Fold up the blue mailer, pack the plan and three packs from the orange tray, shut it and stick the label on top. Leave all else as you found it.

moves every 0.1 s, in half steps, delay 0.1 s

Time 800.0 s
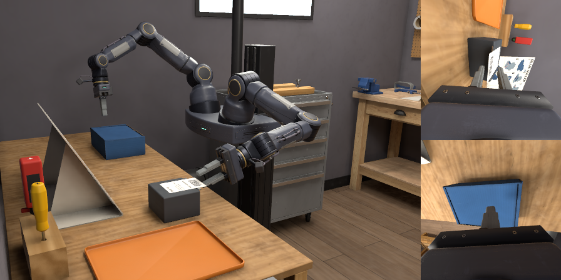C515 R384582666511597479454524585000e420496738 L490598515417531455473405485030e588578603

hold
hold
L500496503499500501495
hold
L500498503500500500495
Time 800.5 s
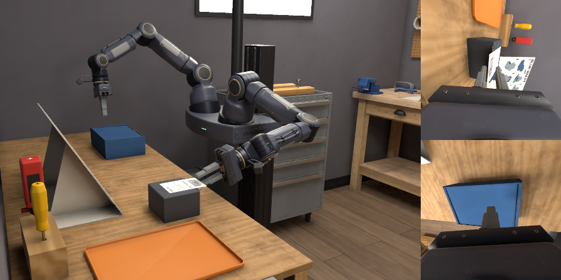C515 R384582666511597479454524585000e420496738 L489599514416531454473405485020e587579603

hold
L500498503500500500495
hold
L501496501500500500497
hold
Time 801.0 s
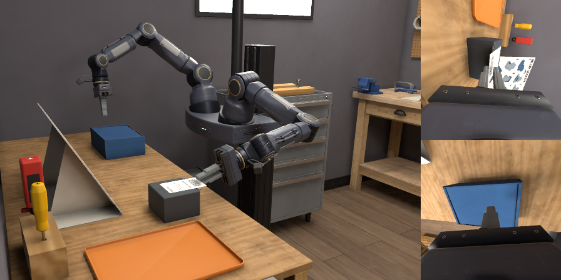C515 R384582666511597479454524585000e420496738 L489599514417531454473405485004e587579603

L500498503500500500497
L501498504
hold
hold
L511492509
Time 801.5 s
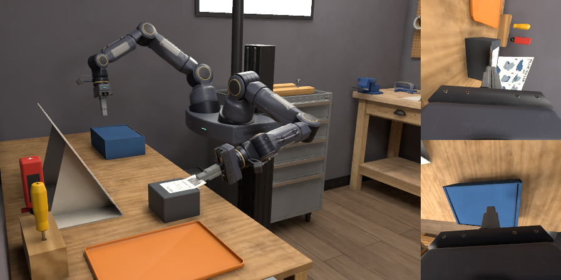C515 R384582666511597479454524585000e420496738 L489598514416530454474405486000e587579603

L521472514
L526450517
L517442512e520460501
L507442507e511466498
L504442507
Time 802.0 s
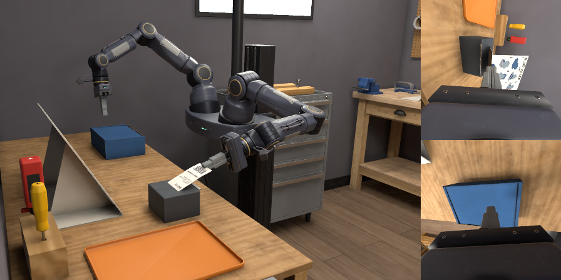C515 R384582666511597479454524585000e420496738 L493588516417531454473405485000e592572604

L484456536
L456480576
L443492591
L447494584
L450494582
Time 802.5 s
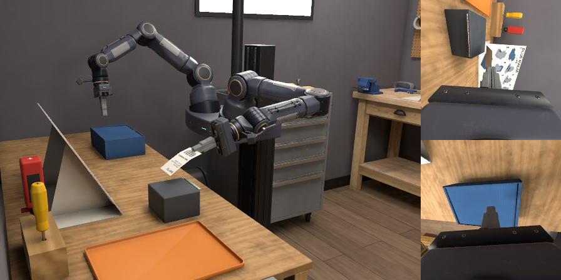C515 R384582666511597479454524585000e420496738 L484581531417531454473405485000e596555604

L446496586
L444494590
L444492593
L441494598
L436494602
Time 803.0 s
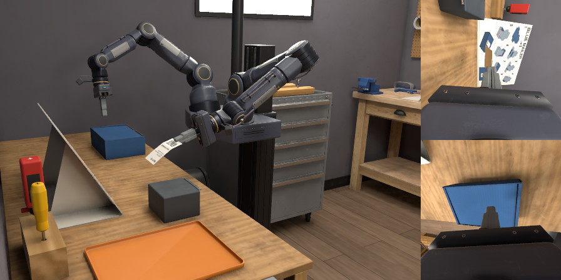C515 R384583666511597479454524585000e420496738 L468580555417531454473405485000e579514597

L435494604
L434494605
L435494606
L435494606500502500500
L434494605
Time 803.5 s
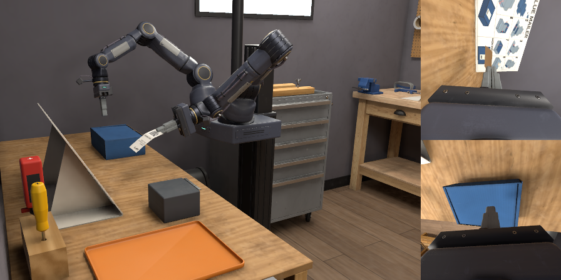C515 R384582666511597479454524585000e420496738 L450578583417531454473405485000e554505590

L434494605e384536474
L434494605e376544481
L435496604
L435494606
L435494606
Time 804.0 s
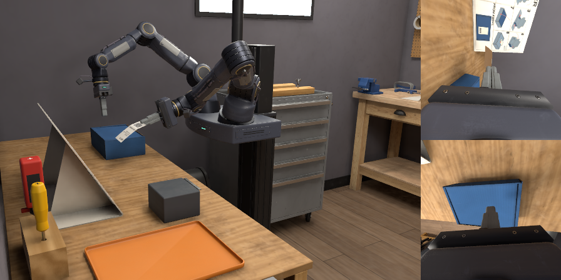C515 R384582666511597479454524585000e420496738 L432578611416531455473405485000e522514585

L436496605
L436498608e369544556
L442502608e381544563
L446508612e387544575
L450514608
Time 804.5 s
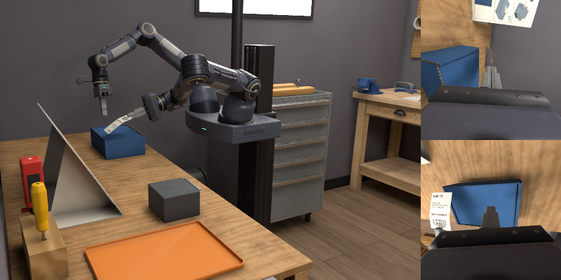C515 R384582666511597479454524585000e420496738 L414578640416531455472405485000e485525597

L452516610
L459516603
L473514577
L486506540
L495500513
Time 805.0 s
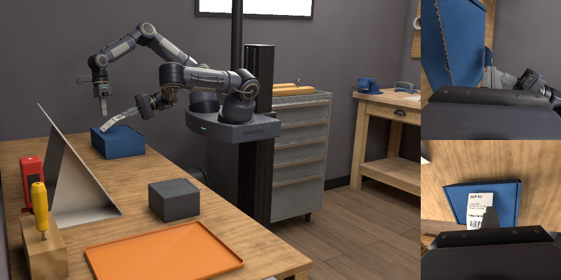C515 R384583667511597479454524585000e420495738 L403582666416531455473405485000e463534620

hold
hold
hold
hold
hold
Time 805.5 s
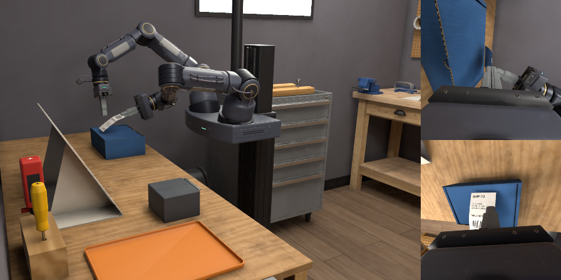C515 R384582666511597479454524585000e420495738 L402582666416531455473405485000e462534621

L504500496
hold
hold
hold
L504510502
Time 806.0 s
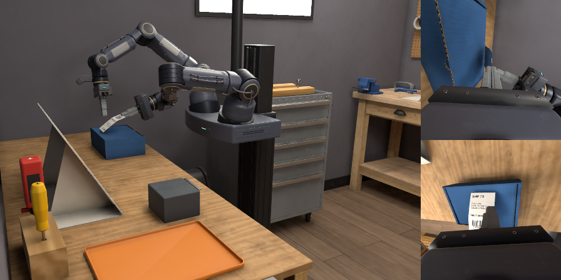C515 R384582666511597479454524585000e420495738 L403583666416531455473405485000e462534621

L507522502
L508526503e496526501
R503502497 L508526503
R509516486506500503500 L511528503
R514530474512500508500 L513526505
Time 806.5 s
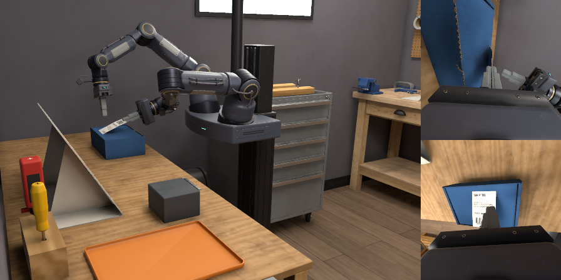C515 R384583666511597479454524585000e420496738 L404589667416531455473405485000e461539622

R518538467517500509500 L513526505
R518540470515502508500 L510524505
R514544479510502505500 L508514503
R507546490
R503536497501500501500 L504498502
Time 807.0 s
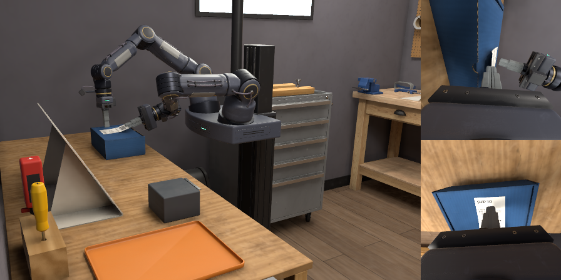C515 R388595659506599491453511588000e421500725 L406595667416531455473405485000e460543624

R503522500 L504498502500500500514
R503510500 L504494502
R503510500 L504490502
hold
L504494502
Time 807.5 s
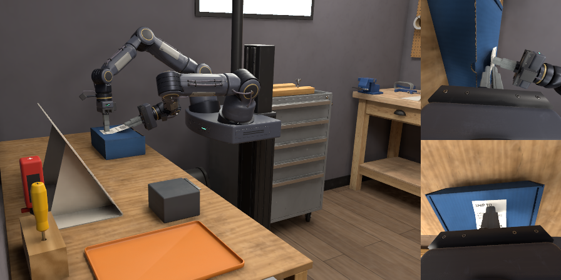C515 R388598659505599491453510588000e420502723 L406594667416531455473405485011e460543623

hold
L506496500
L534488507503500492500
R504506499 L559478508508500485500
R507492502 L560478480509500483500
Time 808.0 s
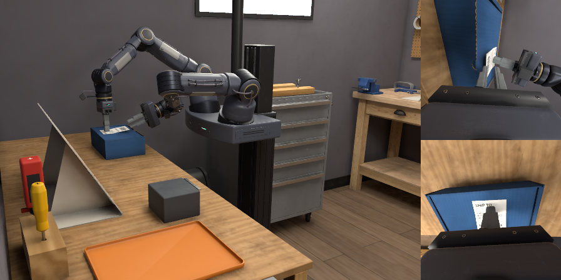C515 R388598659505599491453510588000e420502723 L411592669417535456469406484014e460542623

R514480506 L550482443509500483500e548478428
R533480515 L544486424508500485500e564476413
R549494523 L543488422508500485500e576472411
R537514520 L544488424508498485500e583466418
R517526509 L541488424508498485500e592466423
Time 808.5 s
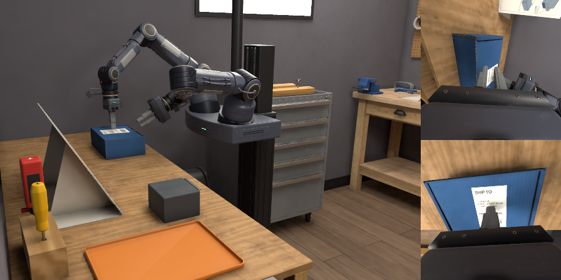C515 R395596662505599491453510588000e422496726 L424588652424551460455414476014e474535605

R506522503 L540488422508500485500e606464426
R503508503 L538488429508500485500e606462441
R507494505 L523494457e566480466
R514480509
R533480518 L501498501500500500500
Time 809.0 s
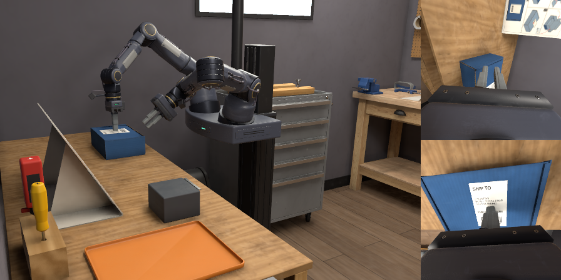C515 R396597663505599491453510588000e423496727 L432586636430561463446421471014e498526588

R549494526
R539514521
R517526509
R506522503
hold
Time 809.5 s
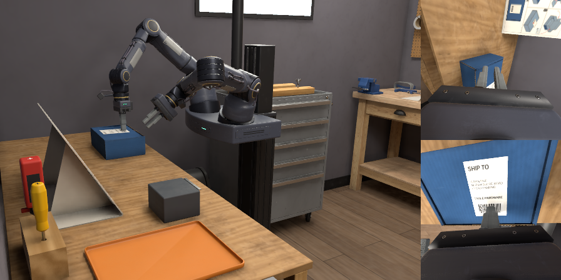C515 R404599667505599491453510588000e425492729 L432585636430561463446421471014e499526588

hold
hold
hold
L500498503
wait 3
R504470504500500506540 L500500500500500500540
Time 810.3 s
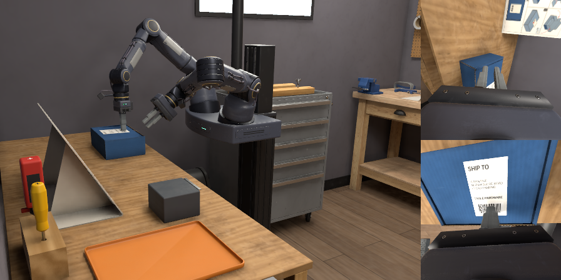C515 R404599667504599491453510588000e425492729 L432585636430561462446421471014e498526588

R504432510500500511540 L500500500500500500540
R500416530498500515540 L503496503500500500540
R496426555498500515540 L503496503500500500540
R493442572498502515540 L503498503500500500540
R491452582498502513540 L501500501500500500536
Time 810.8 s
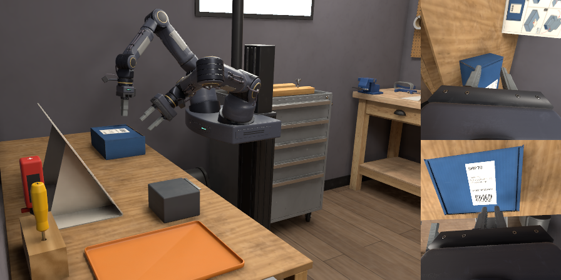C515 R403582675492599489452506588023e435481738 L432585636431562463446421471051e498526588

R492456583498500513540
R492456583499500514535
R494458582499500514500
R494462573500500511500
R497476547501500507500
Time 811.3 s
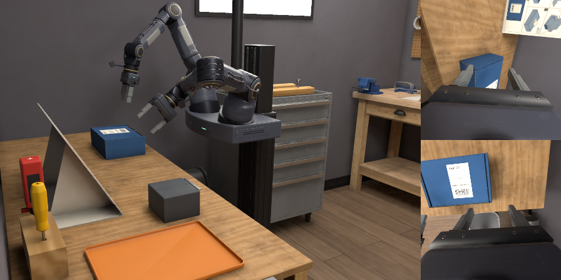C515 R401570698480597487452501588080e450471757 L432585636431562463446421471080e498526588

R499490520
R500496506
hold
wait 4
R503500500
hold
